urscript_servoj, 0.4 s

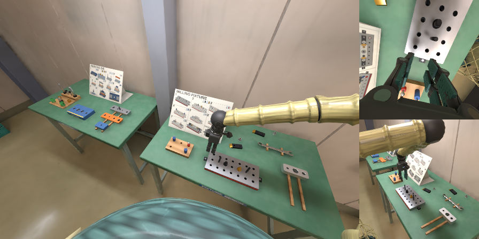R joints 103 32 57 117 -91 -63 1, 612 -58 971, -1 0 -100, -99 17 1, 34. Torso joints 792. Base. Camera 130 19 1644, 69 17 -70, 24 -97 0
servoj([1.8023, 0.5643, 1.0034, 2.0457, -1.5815, -1.0939, 0.0258])
rq_move(177)
set_torso([0.792])
set_base([0.000, 0.000, 0.0000])

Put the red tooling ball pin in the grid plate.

servoj([1.7647, 0.3860, 1.0658, 1.9062, -1.5312, -1.1086, 0.0655])
set_base([0.000, 0.000, 0.0003])
